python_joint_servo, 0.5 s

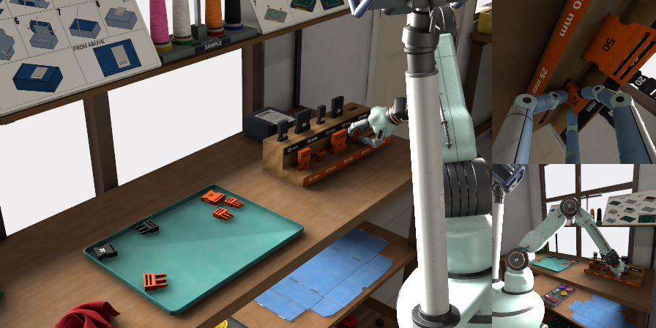R joints 52 33 106 102 43 -136, 461 -400 66, 78 -5 -63, 63 0 78, 29, tips 0 -19 144, 22 9 145, -23 9 145. Torso joints 162. Base. Camera -492 1137 879, 61 -65 -46, -73 -68 -1
arm.servo_j([0.914, 0.579, 1.858, 1.779, 0.755, -2.367])
arm.gripper.move(0.029)
arm.move_thumb(0.000, -0.019, 0.144)
arm.move_index(0.022, 0.009, 0.145)
arm.move_middle(-0.023, 0.009, 0.145)
torso.move(0.162)
base.move(0.000, 0.000, 0.000)

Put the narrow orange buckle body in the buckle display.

arm.servo_j([0.881, 0.554, 1.798, 1.490, 0.626, -2.079])
arm.gripper.move(0.014)
arm.move_index(0.014, 0.008, 0.143)
arm.move_middle(-0.014, 0.008, 0.142)
